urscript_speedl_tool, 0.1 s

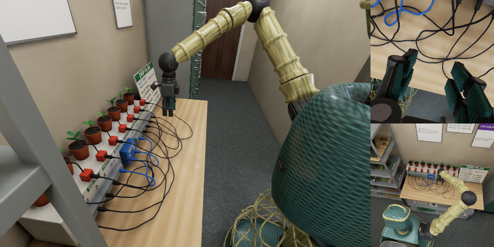R -67 416 745, -1 100 0, 13 0 99, 55. Base. Camera 652, 2 55 83, 100 -3 0

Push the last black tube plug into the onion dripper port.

speedl(in_tool([-0.222, -0.135, -0.024, 0.00, 0.00, 0.00]), a=5)
rq_move(113)
set_base([0.000, 0.000, 0.00])
